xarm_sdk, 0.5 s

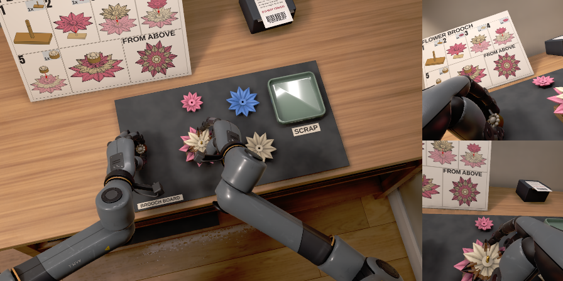R 552 -58 57, 10 45 -89, 95 -31 -5, 40, tips 17 7 123, 27 84 125, 6 44 69, -13 40 61. L 558 98 44, 35 -30 -89, -93 -23 -29, 19, tips 16 -28 123, 25 -64 125, 6 -63 124, -13 -41 61. Camera 128 -9 1280, 33 -5 -94, -12 -99 1
right.set_servo_cartesian([552.0, -57.9, 56.6, -176.7, -27.3, 70.2])
right.set_gripper_position(354)
right.move_thumb(16.9, 7.2, 123.3)
right.move_index(26.9, 83.7, 125.1)
right.move_middle(5.6, 43.8, 68.7)
right.move_ring(-13.2, 40.4, 61.1)
left.set_servo_cartesian([557.8, 98.4, 44.1, -161.6, -21.0, -83.0])
left.set_gripper_position(166)
left.move_thumb(16.2, -28.4, 123.4)
left.move_index(25.0, -64.0, 124.8)
left.move_middle(5.6, -63.4, 124.3)
left.move_ring(-13.3, -41.5, 60.5)

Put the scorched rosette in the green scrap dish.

right.set_servo_cartesian([552.1, -58.2, 78.7, -176.7, -27.3, 70.1])
right.set_gripper_position(223)
right.move_thumb(17.1, 12.3, 123.4)
right.move_index(27.0, 79.7, 125.0)
right.move_middle(5.6, 43.8, 67.6)
right.move_ring(-13.2, 41.2, 60.5)
left.set_servo_cartesian([558.1, 98.3, 44.0, -161.6, -20.9, -83.0])
left.set_gripper_position(32)
left.move_thumb(16.6, -32.4, 122.5)
left.move_index(25.1, -61.6, 124.0)
left.move_middle(5.6, -62.3, 123.9)
left.move_ring(-13.3, -41.5, 60.2)
